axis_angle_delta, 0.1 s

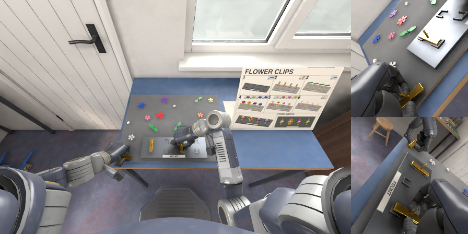R 353 -25 14, -1 6 -100, 4 100 6, 3, tips 17 34 106, 18 58 108, 7 45 62, -10 42 56, -22 42 51. L 299 228 4, 0 0 -100, -95 31 0, 6, tips 17 -32 106, 18 -62 108, 6 -44 74, -10 -40 66, -21 -39 60. Base. Head 0 56. Camera 103 1 628, 56 0 -83, 0 -100 0

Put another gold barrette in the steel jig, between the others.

right position: 0.2 -0.2 0.0; rotation: -0.08 -0.96 -0.28 0.1; gripper: 0.0; thumb: 0.0 0.3 -0.2; index: 0.0 -0.4 -0.2; middle: 0.0 0.0 0.0; ring: 0.0 -0.1 0.1; little: 0.0 0.0 0.0
left position: -0.1 0.1 -0.1; rotation: 0.50 0.83 0.24 0.2; gripper: 0.3; thumb: 0.0 -0.1 0.0; index: 0.0 0.5 0.0; middle: 0.0 0.0 0.0; ring: 0.0 -0.1 -0.1; little: 0.0 0.0 0.0
base: 0.0 0.0 0.0
head: 0.1 -0.1
